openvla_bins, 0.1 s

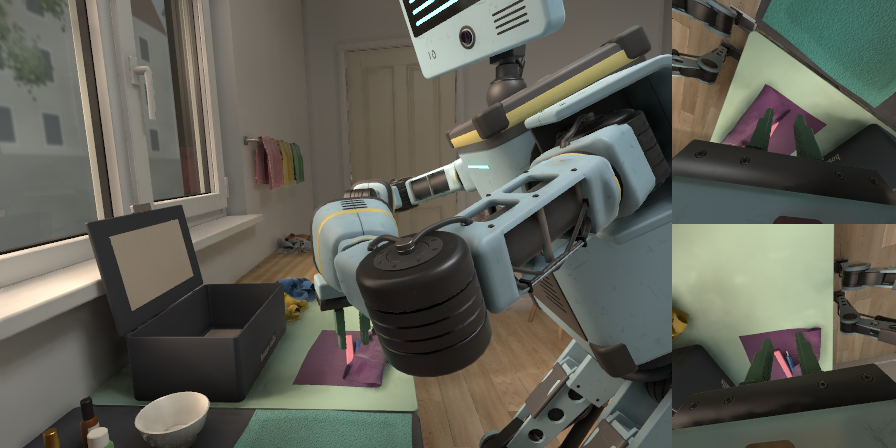R 68 156 979, 4 100 0, 99 -4 -13, 31. L 30 198 696, 7 96 27, -97 13 -20, 29. Base. Camera 389, -5 -99 -14

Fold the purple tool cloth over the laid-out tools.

125 132 126 130 128 130 65 124 130 131 127 133 131 67 128 128 128
